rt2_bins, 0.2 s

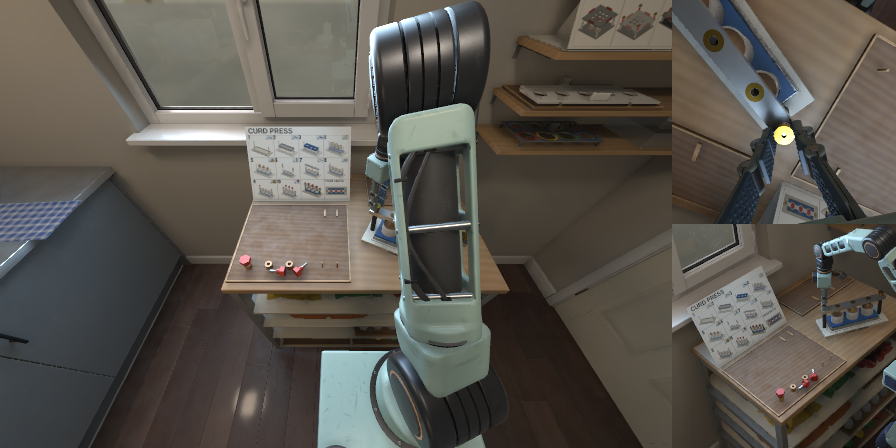R 544 0 1038, 1 -1 -100, -67 75 -1, 24. Base. Camera -2 135 1561, 65 0 -76, 1 -100 0

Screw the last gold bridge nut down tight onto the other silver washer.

0 128 128 128 128 127 86 191 128 128 128
